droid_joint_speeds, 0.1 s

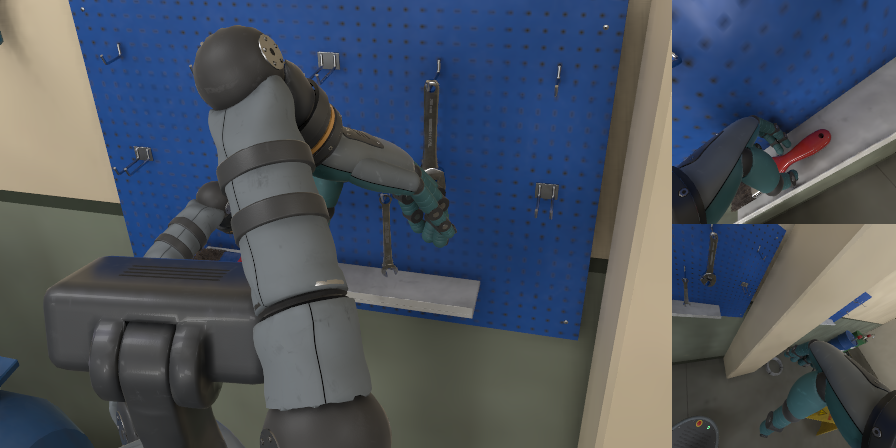R joints 168 -4 -91 45 -56 115 -123, 259 52 453, 0 0 -100, 100 0 0, 96, tips 15 -12 123, 21 106 124, 4 106 125, -13 107 122, -28 104 102. L joints -7 77 31 67 59 -70 15, 362 656 25, 0 0 -100, -71 -71 -1, 33, tips 15 -22 125, 24 -72 126, 6 -69 125, -10 -40 66, -21 -39 60. Torso joints 856. Camera -11 -442 842, 37 75 -54, 88 -47 -6

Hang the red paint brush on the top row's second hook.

[0.00, 0.00, 0.00, 0.00, 0.00, 0.00, 0.00, 0.00, 0.000, 0.000, 0.000, 0.000, 0.000, 0.000, 0.000, 0.000, 0.000, 0.000, 0.000, 0.000, 0.000, 0.000, 0.000, 0.01, -0.03, -0.05, -0.02, -0.01, 0.06, -0.01, 0.71, -0.001, -0.015, 0.000, 0.000, 0.015, -0.005, 0.000, 0.009, -0.001, 0.000, 0.000, 0.000, 0.000, 0.000, 0.000, 0.000]
